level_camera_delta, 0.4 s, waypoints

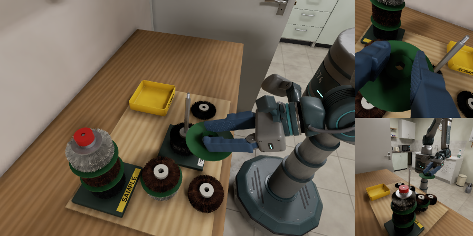R 81 361 298, -85 47 24, 26 -2 97, 33. Camera 1443, 1 74 67, 100 -1 0

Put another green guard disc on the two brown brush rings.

R510589463500499500494
